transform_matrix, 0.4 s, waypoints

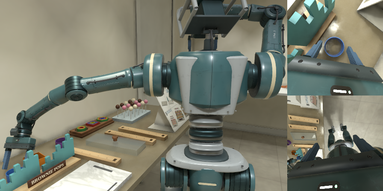R 288 2 501, 0 0 -100, 0 -100 0, 110. L -142 775 52, -53 -3 -85, -6 100 0, 79. Base. Camera -854 99 527, 96 17 -21, 17 -98 -2
right matrix: 1.000 0.000 0.000 0.288 0.000 -1.000 0.001 0.002 0.000 -0.001 -1.000 0.501; gripper: 0.110
left matrix: -0.846 -0.063 -0.530 -0.142 -0.052 0.998 -0.035 0.775 0.531 -0.002 -0.847 0.052; gripper: 0.079
base: 0.000 0.000 0.000

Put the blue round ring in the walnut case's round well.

left matrix: -0.845 -0.063 -0.532 -0.142 -0.053 0.998 -0.034 0.775 0.533 -0.001 -0.846 0.041
